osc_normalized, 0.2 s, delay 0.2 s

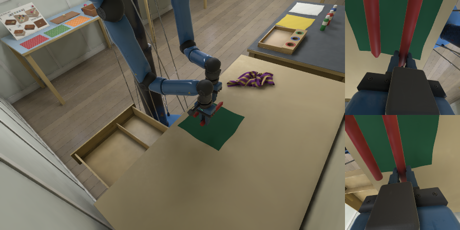R 483 -134 907, 0 0 -100, 100 -2 0, 22. L 420 26 907, 0 0 -100, -100 2 0, 22. Base. Camera 855 -678 1698, -50 45 -74, 76 64 -13

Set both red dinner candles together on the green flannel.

[-0.039, 0.055, -0.148, -0.004, 0.005, -0.001, 0.71, 0.023, -0.017, -0.148, 0.000, 0.000, 0.000, 0.73, -0.002, -0.002, -0.001]
